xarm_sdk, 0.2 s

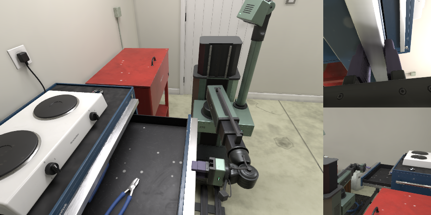R 562 -107 823, -1 -100 0, 0 0 100, 24. Base. Camera 974 -125 1404, -79 -18 -59, -19 98 -5
arm.set_servo_cartesian([562.1, -107.4, 822.6, 90.1, 0.0, -0.7])
arm.set_gripper_position(217)
base.move(0.0, 0.0, 0.0)

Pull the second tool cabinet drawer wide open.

arm.set_servo_cartesian([563.0, -64.5, 822.5, 90.0, 0.0, 0.2])
arm.set_gripper_position(0)
